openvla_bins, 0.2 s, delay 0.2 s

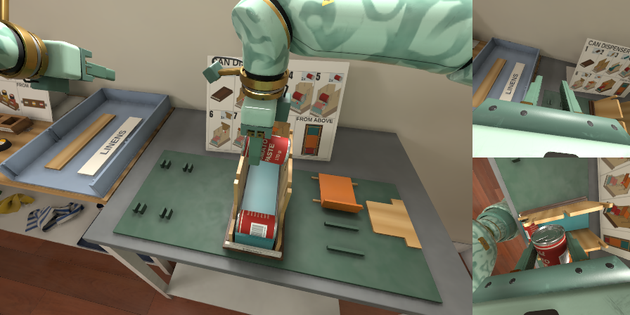R 40 -20 400, 0 69 73, 20 -71 67, 53. L -276 -167 410, 15 -19 97, 98 14 -13, 36. Base. Camera 507, 0 -69 -73

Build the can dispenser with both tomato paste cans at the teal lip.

129 135 136 128 128 128 101 128 128 128 128 128 128 83 128 128 128
